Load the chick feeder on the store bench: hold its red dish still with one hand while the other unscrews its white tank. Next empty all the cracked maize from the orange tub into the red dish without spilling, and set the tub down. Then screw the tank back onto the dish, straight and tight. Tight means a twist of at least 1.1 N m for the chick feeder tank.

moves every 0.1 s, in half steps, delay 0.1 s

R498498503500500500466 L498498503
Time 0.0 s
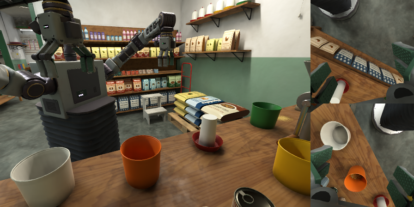C519 R438515353499600501538500592112e346489329 L515516457500600500539500592112e470476546

R507500504500506500500 L501504496494496501500
R521506509500516500500e526500498 L504516486485490505500
R543514514500532500500e544490502 L509536468469478511500
R568524521500548500500e563484506 L516556451455464518500
R587528528500562500500e578478513 L520568441447454525500
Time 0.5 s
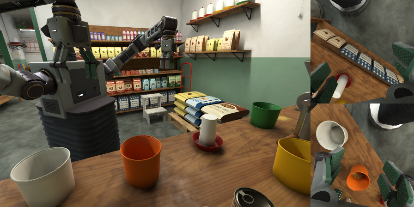C519 R445517354499600501553500585078e350488329 L517522451496599485528516595112e472479548

R596534532500570500500e584472522 L522572438446446531500
R599536532499572497500e586466533 L520570437448442535500
R600536530499574497500e587466538 L517566437450440536500
R598536529499574497500e591472543 L516564439453440539500
R598536529499574497500e593478547 L517564442455440542500
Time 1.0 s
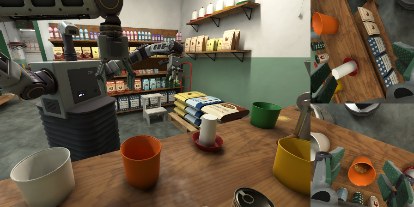C519 R473528362499600501595501530078e376479338 L523542433489576436465558574112e478497558

R600536530499574497500e595492548 L518564443457438544500
R601534528499574497500e600512542 L520562444460438543500
R598536529499574497500 L519560446461438544500
R595536527501572496500 L519558446464438543500
R594534528501570496500 L518556447467440543500
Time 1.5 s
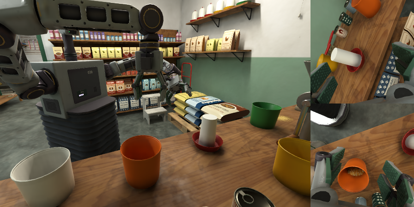C519 R497537369499600500596501470078e396479348 L528557419505550413418552525112e481506559

R592532527499570497500 L520554448467440543500
R592532527499570497500e594550562 L522552448470438542500
R587532524499566497500 L524550449473440537500
R579530521499560497500 L523546450475444534500e523514417
R569524519499552497500 L525542454480452527500
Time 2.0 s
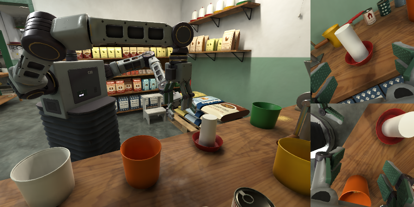C519 R521547376499600500561501421078e419488363 L535572406537533413407517467112e487508545

R560520518499546497500 L527538455484462521500
R544514512499536497500 L524530460490476512500
R531510508499526497500 L518524466
R514502504499516497500 L510512478
hold
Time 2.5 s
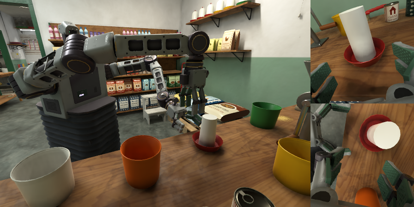C519 R535552379500600500531500405078e433500379 L542581396552531420416499445112e491515529

R494496501 L497496498
hold
hold
R496498499
hold
L497494501
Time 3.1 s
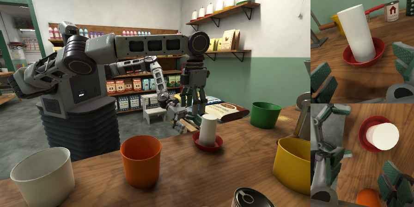C519 R535552379500600500530500405078e434501380 L542581395552531420416500445112e491516528

hold
hold
hold
L502500489
L507506478
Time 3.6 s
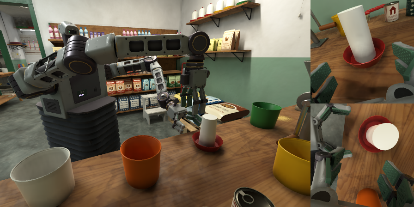C519 R535552379500600500530500405078e434501380 L542581395552531420416500445112e491516528

L516512461
L524516449
L525516447
L524512456
L520504465
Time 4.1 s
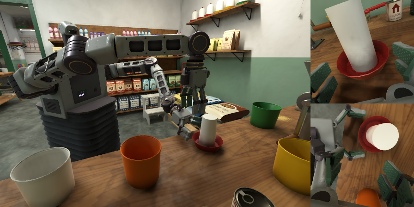C519 R535552379500600500530500405078e434501380 L547585385552531420416500445112e491521517

L515500474
L509498482
L507500490
L502504494
L499508497
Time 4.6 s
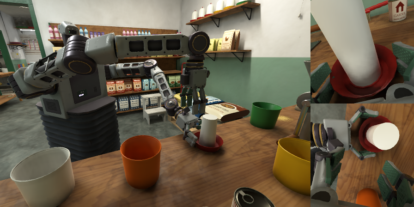C519 R535552379500600500530500405078e434501380 L551586378552531420416500445112e491524510

hold
hold
L499500502500500500492
hold
hold
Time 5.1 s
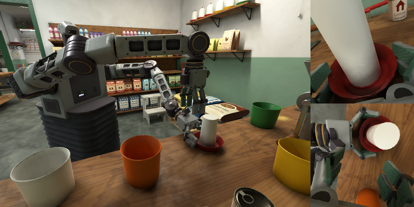C519 R535552379500600500530500405078e434501380 L552587378552531420416500445112e491525509

hold
L497502501
hold
L497502501500500500506
hold
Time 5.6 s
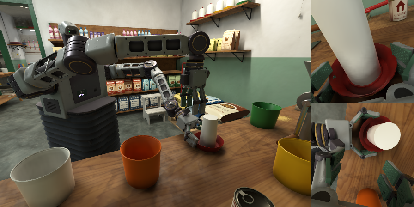C519 R535552379500600500530500405078e434501380 L552587378552530420416500445109e491525510

hold
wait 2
L494492501
L487482501
L473480504
L458484509
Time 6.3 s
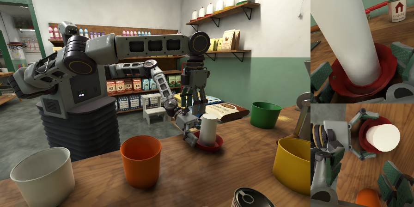C519 R535552379500600500530500405078e434501380 L549585378552531420416500445109e491523510

L444492509
L440492508
L445498507
L457502507e498490499
L471506505e499498494
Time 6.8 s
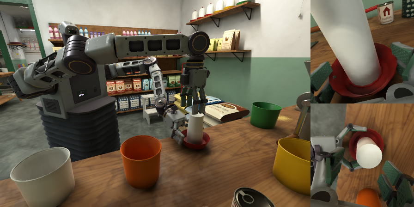C519 R535552379500600500530500405078e434501380 L537584380552531420416500445109e491519513

L484510502e501510496
L493514500e502518494
L497518501500500500500e502524497
L497514501
L496514502502500501490
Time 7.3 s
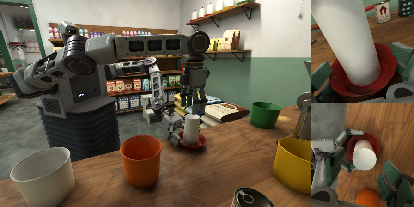C519 R535552379500600500530500405078e434501380 L534587380552530420416500445109e491520513

hold
hold
L497514501
hold
hold
R497506498
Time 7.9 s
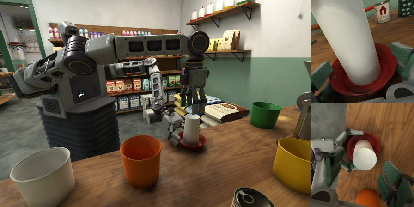C519 R535552379500600500530500405078e434501381 L534587380552529420416500445107e491521514

R499518497
R501534496
R502546497
R499550497
R498544499
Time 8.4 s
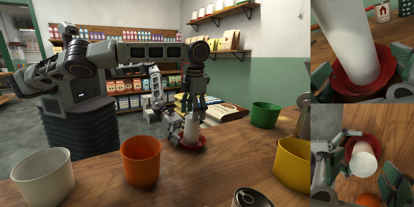C519 R536560379500600500530500405078e435504380 L534587380552529420416500445107e491521514

R497530498
R496518499
R497506498
hold
R497498501
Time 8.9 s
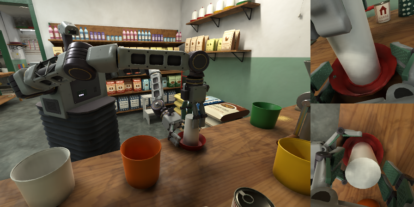C519 R536566378500600500530500405078e435506378 L534587380552529420416500445107e491521514

R496498502500500500460
R497498501500500500460
R496498499500500500460
R496498499500500500460
R494500501500500500490
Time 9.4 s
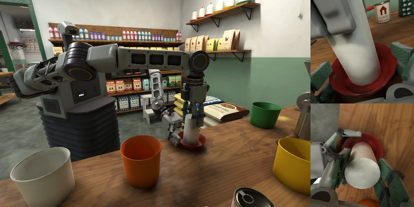C519 R536566379500600500530499404055e435506378 L534587380553529420417500445107e491521514

R494500501500498500490
R494500501500498500490
hold
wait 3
R496500502500482500500
R496500502500460500500e509522501
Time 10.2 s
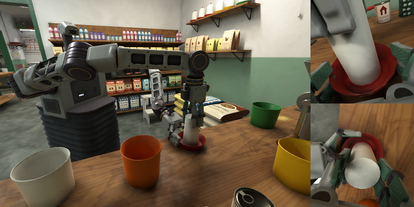C519 R536566379500600500530500405055e435506378 L534587380553529420417500445107e491521513

R496500502500434500500e509534494
R494500501501414503500e507544493
R493500500501404503500
R493500500502404501500 L498514496504506501490
R493500500500408500500
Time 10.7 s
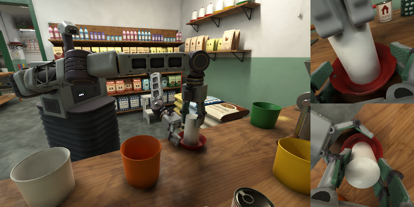C519 R536566379501600500580499441053e435511375 L534587381554530421418500443106e491520513

R494500501499412502500 L497514498502504501500
R496500502499412502500
R495500504499412502500 L498514499
R494500501500414500500
R494500501500416500500
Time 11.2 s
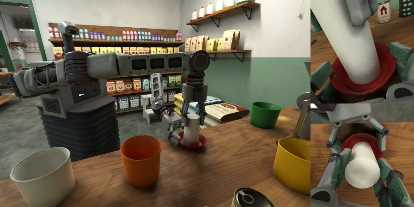C519 R536566378500600500599500515053e435512374 L534587381553529420417499445106e491520514

R494498501499424502500
R496496502497436501500
R494492501498458499500
R496490499500478500500
R496494499502490501500
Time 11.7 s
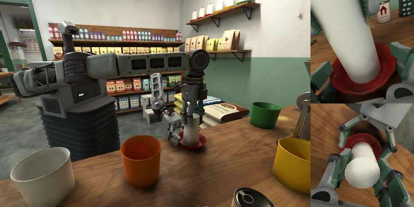C519 R536564379500600500576500565053e435512374 L534587381553529420417500445106e491520514

L498514499
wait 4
R496496499
R494496498
hold
R496498499
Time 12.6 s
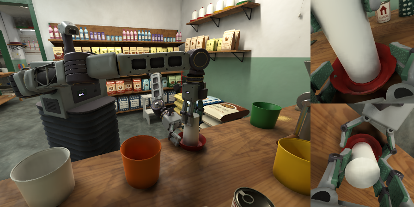C519 R536564379500600500575500566053e435512374 L534587381553529420417500445106e491520514

hold
hold
R496488499
R493472500
R487444501
R482416502 L498514499503500502510
